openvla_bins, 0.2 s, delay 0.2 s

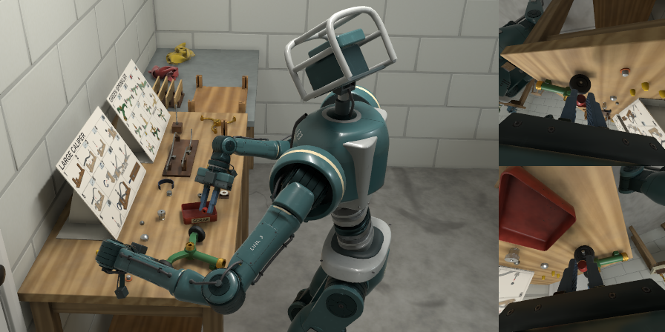R -135 134 1809, -26 96 -10, 91 21 -36, 18. L -268 273 1570, 30 29 91, -90 -22 37, 18. Base. Camera 1111, 1 -86 -51

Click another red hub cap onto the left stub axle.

126 133 127 128 128 128 21 129 131 134 128 128 128 21 128 128 128
